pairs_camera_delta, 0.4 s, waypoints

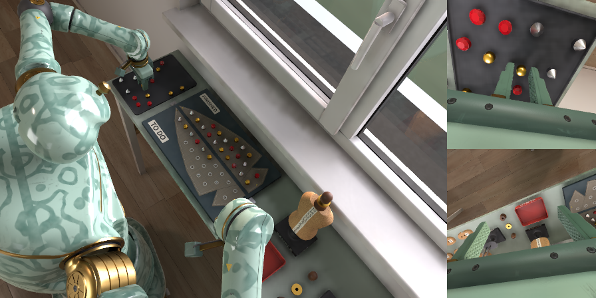R 18 227 740, -7 49 87, -44 -80 42, 110. L -303 -245 1320, -9 48 87, -59 -73 35, 25. Base. Camera 1847, 7 -49 -87

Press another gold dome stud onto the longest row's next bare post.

R: position x=+0 y=+0 z=+0 | L: position x=-1 y=+1 z=+1 rotation rx=+0.0 ry=+0.0 rz=-0.1 grip=-25 | base forward=+0 left=+0 turn_left=+0.0
